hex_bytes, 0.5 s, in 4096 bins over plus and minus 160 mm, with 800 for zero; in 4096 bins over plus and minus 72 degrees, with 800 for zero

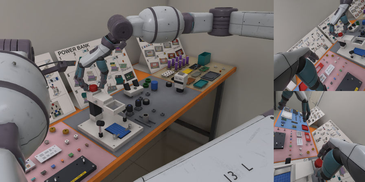R -183 422 850, -2 100 0, -99 -2 -16, 42, tips 21 27 153, 30 90 154, 5 89 155. L -297 384 565, 0 100 0, 48 0 -88, 119, tips 22 14 152, 30 -130 154, 6 -130 154. Base. Camera 608, -1 47 88, 100 2 0

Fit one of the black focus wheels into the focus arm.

7086BB4EC8017FD8B4A2D7FD7F27FF801800800809808800800800800800800800000800800800800800800800800800800800800
